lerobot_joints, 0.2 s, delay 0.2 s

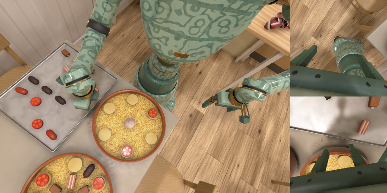R joints 5 19 4 110 145 144 39, 359 -336 857, 0 1 -100, -100 4 0, 53. L joints 32 52 -59 128 87 -114 103, 301 217 890, 0 -1 -100, 0 -100 1, 110. Torso joints 401. Base. Camera 554 -181 1518, -36 10 -93, -12 98 15
{"right_j1.pos": 5.0, "right_j2.pos": 19.2, "right_j3.pos": 3.7, "right_j4.pos": 110.2, "right_j5.pos": 144.5, "right_j6.pos": 143.8, "right_j7.pos": 39.5, "right_grip.pos": 48, "left_j1.pos": 32.4, "left_j2.pos": 51.7, "left_j3.pos": -59.5, "left_j4.pos": 128.4, "left_j5.pos": 87.4, "left_j6.pos": -114.0, "left_j7.pos": 102.7, "left_grip.pos": 100, "t1.pos": 401.1, "forward.pos": 0.0, "left.pos": 0.0, "turn_left.pos": 0.0}

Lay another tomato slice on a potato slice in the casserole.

{"right_j1.pos": 7.8, "right_j2.pos": 20.2, "right_j3.pos": 18.5, "right_j4.pos": 97.9, "right_j5.pos": 147.3, "right_j6.pos": 136.8, "right_j7.pos": 31.4, "right_grip.pos": 48, "left_j1.pos": 32.5, "left_j2.pos": 51.7, "left_j3.pos": -59.5, "left_j4.pos": 128.4, "left_j5.pos": 87.4, "left_j6.pos": -114.1, "left_j7.pos": 102.8, "left_grip.pos": 100, "t1.pos": 400.9, "forward.pos": 0.2, "left.pos": 0.0, "turn_left.pos": 0.0}
